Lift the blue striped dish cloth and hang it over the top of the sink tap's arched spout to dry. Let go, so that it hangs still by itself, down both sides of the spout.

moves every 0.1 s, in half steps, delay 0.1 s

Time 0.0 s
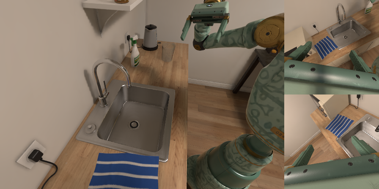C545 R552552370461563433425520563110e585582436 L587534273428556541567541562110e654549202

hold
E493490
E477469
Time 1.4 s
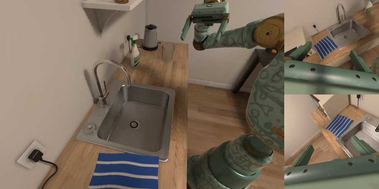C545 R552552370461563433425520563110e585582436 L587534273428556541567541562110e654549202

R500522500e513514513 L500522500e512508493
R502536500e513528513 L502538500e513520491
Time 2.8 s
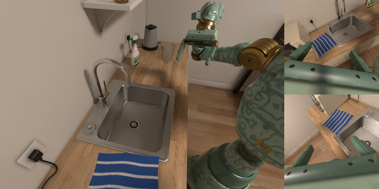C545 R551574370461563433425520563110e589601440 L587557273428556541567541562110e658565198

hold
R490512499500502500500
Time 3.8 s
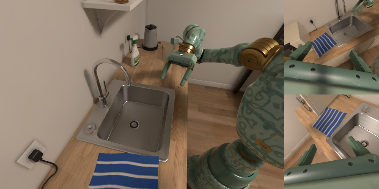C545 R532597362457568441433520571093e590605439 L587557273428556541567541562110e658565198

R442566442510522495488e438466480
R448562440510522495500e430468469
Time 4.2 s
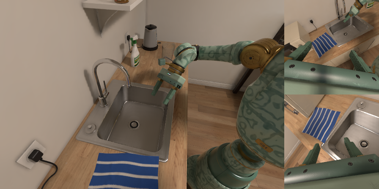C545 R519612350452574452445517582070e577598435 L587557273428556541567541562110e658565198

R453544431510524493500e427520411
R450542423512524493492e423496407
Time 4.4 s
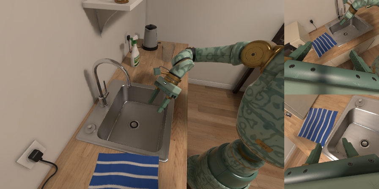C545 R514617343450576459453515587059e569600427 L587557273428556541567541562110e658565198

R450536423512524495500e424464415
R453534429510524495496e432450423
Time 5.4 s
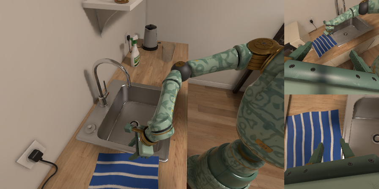C545 R489649306450587496493501600047e545591374 L587557273428556541567541562110e658565198

R485566487e509510455
R492546495498502500500e508512473
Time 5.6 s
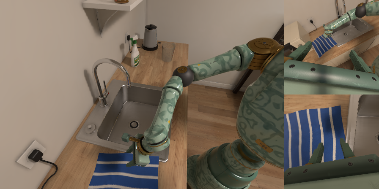C545 R487659303451587498494499600047e546592367 L587557273428556541567541562110e658565198

R496524500e503506488
hold
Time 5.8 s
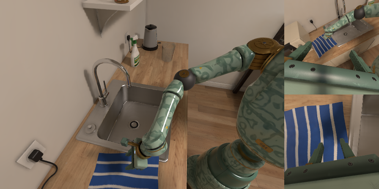C545 R486664302451587498495500600047e547593363 L587557273428556541567541562110e658565198

hold
hold
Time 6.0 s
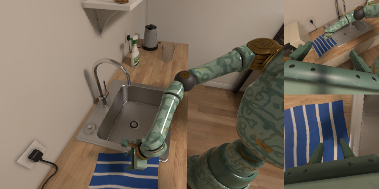C545 R486665302451587497495500600047e547593363 L587557273428556541567541562110e658565198

hold
R500500500
R500502500
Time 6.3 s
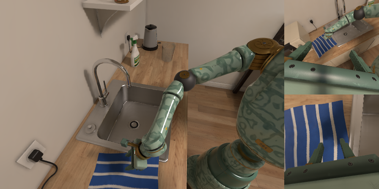C545 R486665302451587497495500600047e547593363 L587557273428556541567541562110e658565198

R500506498
R500508496
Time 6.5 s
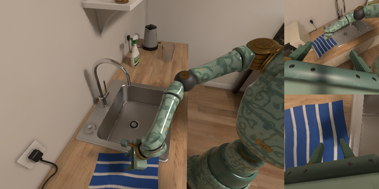C545 R485666302451587497495500600047e547593363 L587557273428556541567541562110e658565198

R500508496e501498490
R500508496500498502500e501496490
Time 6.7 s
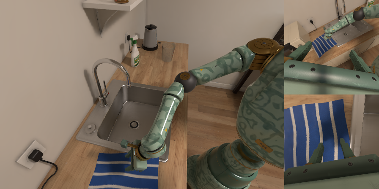C545 R485667302451587497495500600047e547594362 L587557273428556541567541562110e658565198

R500508496e501500490
R502510498
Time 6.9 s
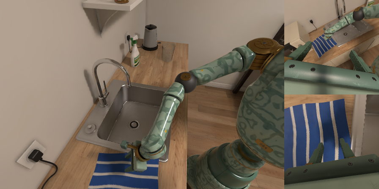C545 R485668301450587497494500600047e547593361 L587557273428556541567541562110e658565198

R500510498
R498508496
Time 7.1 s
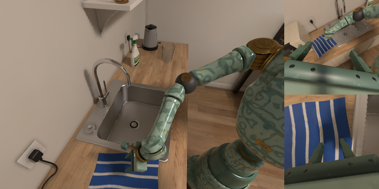C545 R485669301450587497494500600047e548594360 L587557273428556541567541562110e658565198

R500508496
R500510496
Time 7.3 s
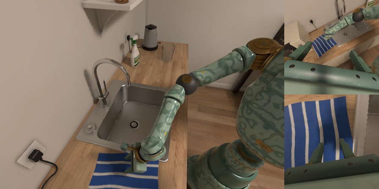C545 R485670301450587497494500600047e548594359 L587557273428556541567541562110e658565198

R500510498
R500510500
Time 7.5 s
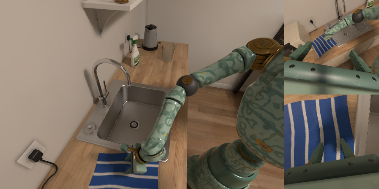C545 R485671300450587497494500600047e549595358 L587557273428556541567541562110e658565198

R502510500
R502510502
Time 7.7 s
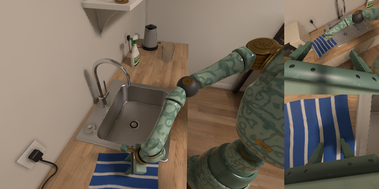C545 R485673300450587497494500600047e549596357 L587557273428556541567541562110e658565198

R500510502
R500498500
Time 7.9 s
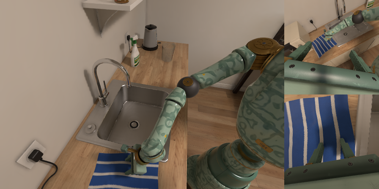C545 R485673300450587497494500600047e550596357 L587557273428556541567541562110e658565198

hold
R498500500
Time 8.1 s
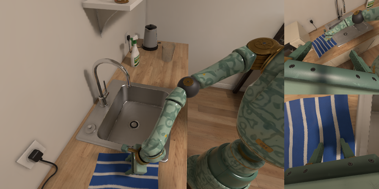C545 R485673300450587497494500600047e550596357 L587557273428556541567541562110e658565198

hold
hold
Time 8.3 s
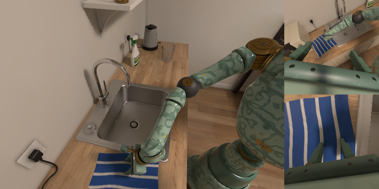C545 R485673300450587497494500600047e550596357 L587557273428556541567541562110e658565198

hold
R500502502
R502504502
R502506502
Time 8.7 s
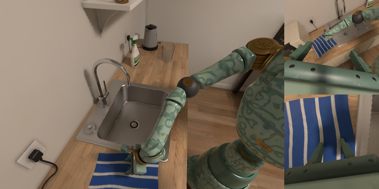C545 R485673300450587497494500600047e550596357 L587557273428556541567541562110e658565198

hold
hold
R498506500500498498490
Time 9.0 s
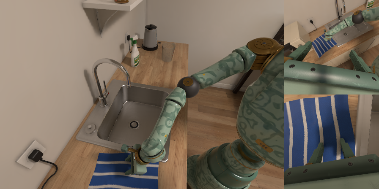C545 R485673300450586497494501600047e550597357 L587557273428556541567541562110e658565198

R496506500498500498490
R494506502500500500490
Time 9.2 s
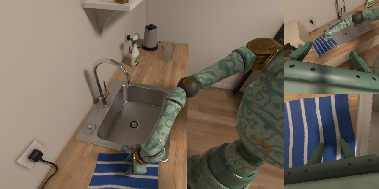C545 R485673300450587496494501600038e550597357 L587557273428556541567541562110e658565198

R494506502500500500490
R494506500500500498490
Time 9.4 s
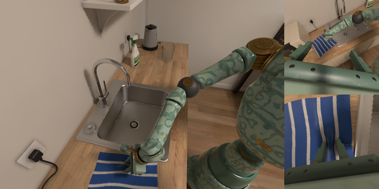C545 R484673300450586496494501600028e550597357 L588557273428556541567541562110e658565198

R492506501500500498490
R494506500500500500491
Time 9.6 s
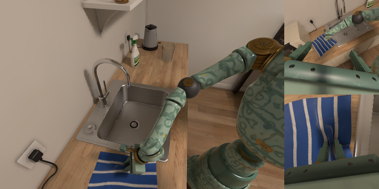C545 R484673300450587495494502600018e550597356 L587557273428556541567541562110e658565198

R494506500500500500491
R494506500500500500495
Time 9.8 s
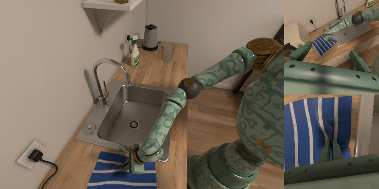C545 R483673300450587495494502600009e550597355 L587557273428556541567541562110e658565198

R496504502
R498494502
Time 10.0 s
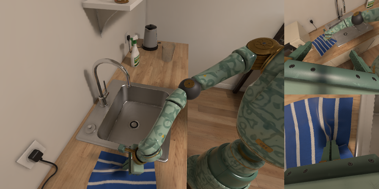C545 R482673300450587495493502600002e551597354 L587557273428556541567541562110e658565198

R496484502
R498486500
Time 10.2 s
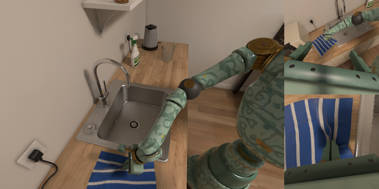C545 R482673300450587495493502600002e550597355 L587557273428556541567541562110e658565198

hold
R502498500
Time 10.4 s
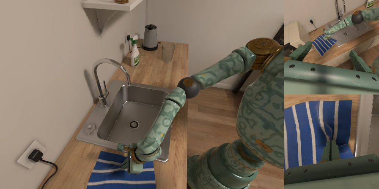C545 R481671300450587495494502600002e550596355 L587557273428556541567541562110e658565198

hold
hold
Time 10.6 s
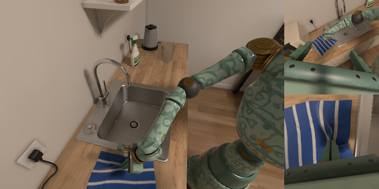C545 R482671300450587495493502600002e550596355 L587557273428556541567541562110e658565198

R494482504
R488464507
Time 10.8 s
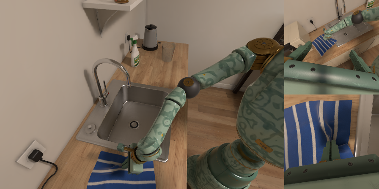C545 R481671300450587495493501600002e550596355 L587557273428556541567541562110e658565198

R483446511500502500500
R479432514
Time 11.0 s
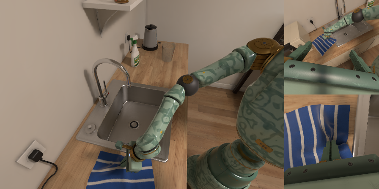C545 R480666301450587496494501600002e549594357 L587557273428556541567541562110e658565198

R473418518500504502500
R469408520500508502500
